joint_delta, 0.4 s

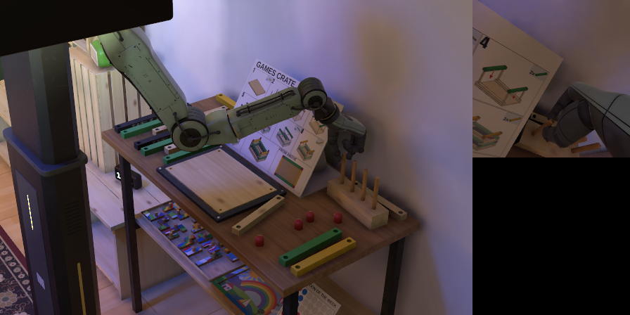R joints 31 24 88 9 -76 -14, 671 -289 142, 0 0 -100, 96 -28 0, 4, tips 19 40 149, 21 75 150, 8 52 89, -13 48 79. Torso joints 745. Base. Camera -715 -1615 1289, 51 68 -52, 80 -60 0

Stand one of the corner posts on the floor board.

R500500500500500500496t500506500i501491499m500501500r501500500
